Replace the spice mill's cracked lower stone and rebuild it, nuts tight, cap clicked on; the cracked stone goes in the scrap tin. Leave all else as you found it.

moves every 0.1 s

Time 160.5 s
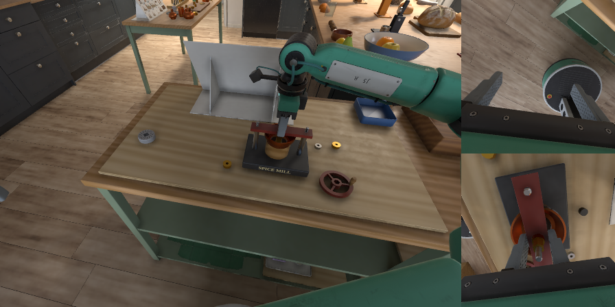C546 R536603374500600500518500598032e619558333 L377590305500600499598500521110e338556224

hold
hold
R501499499
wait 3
R501493499
R501486499
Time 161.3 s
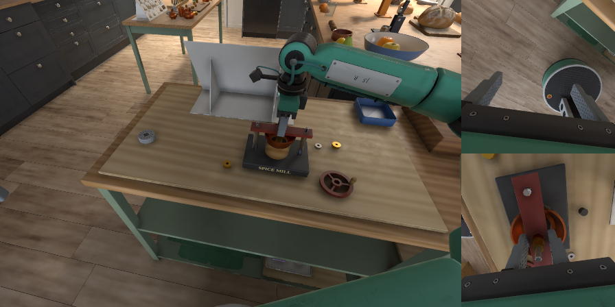C546 R536602374500600500518500598032e619558333 L377590305500600499598500521110e338556224

R500473499
R500464498
R501463498e497483501
R505470498
R518477497
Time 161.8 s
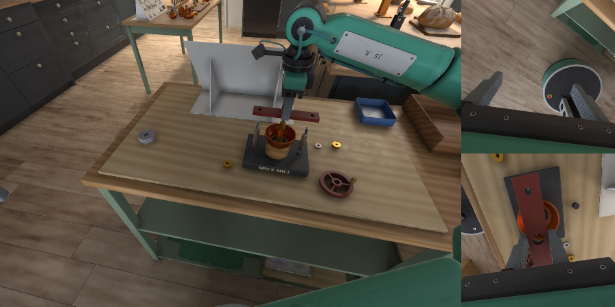C546 R537587374500600500518500598032e619551333 L377590305500600499598500521110e339556224

R532481495
R546487493
R554493492
R557501492
R556508493
